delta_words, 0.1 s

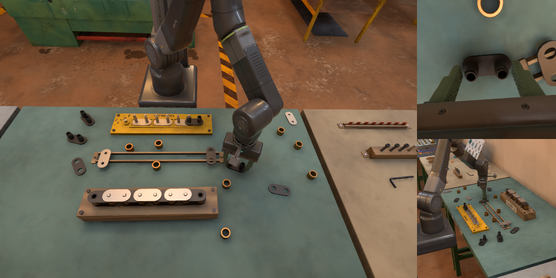R 124 600 350, 0 100 0, -94 -1 34, 69. Base. Camera 626, 4 80 60, 100 -5 0

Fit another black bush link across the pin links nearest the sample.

R right 0 tipaway 0 close 40 B500500500
